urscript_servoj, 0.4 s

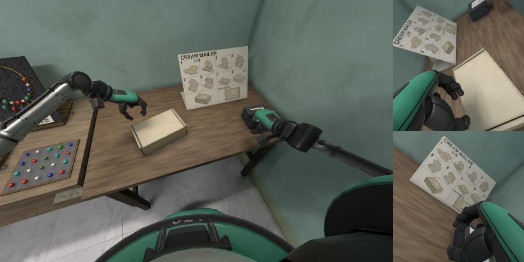R joints -30 69 7 133 12 -37 56, 436 -285 140, 37 5 -93, 92 10 37, 34, tips 15 22 124, 23 71 125, 7 72 126, -11 40 66, -22 39 60. L joints 51 50 -47 90 84 -66 -34, 537 200 155, 0 -1 -100, -51 86 -1, 37, tips 15 -21 124, 23 -73 125, 6 -73 125, -10 -40 66, -21 -39 60. Torso joints 302. Base. Head -7 49. Camera 107 -9 570, 60 -8 -79, -12 -99 1
servoj([-0.5254, 1.1957, 0.1290, 2.3133, 0.2091, -0.6422, 0.9840]) # right
rq_move(164) # right
set_thumb([0.015, 0.022, 0.124]) # right
set_index([0.023, 0.071, 0.125]) # right
set_middle([0.007, 0.072, 0.126]) # right
set_ring([-0.011, 0.040, 0.066]) # right
set_little([-0.022, 0.039, 0.060]) # right
servoj([0.8941, 0.8676, -0.8120, 1.5712, 1.4622, -1.1435, -0.5906]) # left
rq_move(156) # left
set_thumb([0.015, -0.021, 0.124]) # left
set_index([0.023, -0.073, 0.125]) # left
set_middle([0.006, -0.073, 0.125]) # left
set_ring([-0.010, -0.040, 0.066]) # left
set_little([-0.021, -0.039, 0.060]) # left
set_torso([0.302])
set_base([0.000, 0.000, 0.0000])
set_head([-0.1168, 0.8502])

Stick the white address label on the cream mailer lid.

servoj([-0.8910, 1.0837, 0.5337, 2.1516, 0.3230, -0.2715, 0.8127]) # right
rq_move(163) # right
set_thumb([0.015, 0.021, 0.124]) # right
set_index([0.023, 0.072, 0.125]) # right
set_middle([0.007, 0.072, 0.125]) # right
set_ring([-0.010, 0.040, 0.066]) # right
set_little([-0.021, 0.039, 0.060]) # right
servoj([0.8936, 0.8655, -0.8135, 1.5679, 1.4607, -1.1427, -0.5922]) # left
set_index([0.024, -0.073, 0.125]) # left
set_middle([0.006, -0.072, 0.125]) # left
set_ring([-0.010, -0.040, 0.065]) # left
set_little([-0.021, -0.039, 0.059]) # left
set_torso([0.303])
set_base([0.000, 0.000, -0.0003])
set_head([-0.1183, 0.8490])
